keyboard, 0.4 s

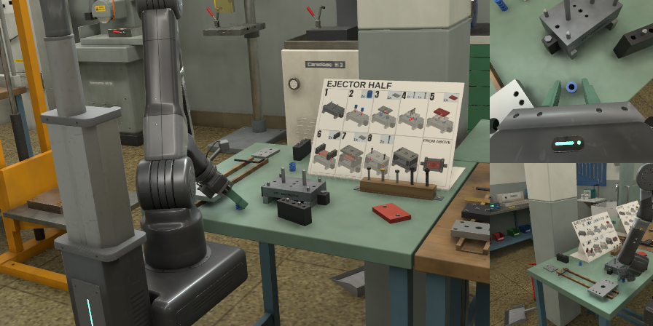R -68 629 1581, 60 75 26, 40 0 -92, 41. Base. Camera 652, -3 31 95, 100 8 0

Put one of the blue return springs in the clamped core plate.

> a1 r1 e1 x40
